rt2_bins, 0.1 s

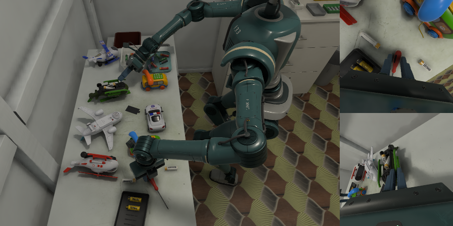R 591 197 826, 45 74 -50, 56 -67 -49, 6. L 275 582 776, 0 0 -100, -62 -78 0, 24. Base. Camera 77 891 1614, 22 -58 -79, -93 -36 0

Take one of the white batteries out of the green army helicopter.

0 128 128 128 128 128 128 255 128 127 144 128 128 127 199 128 128 128
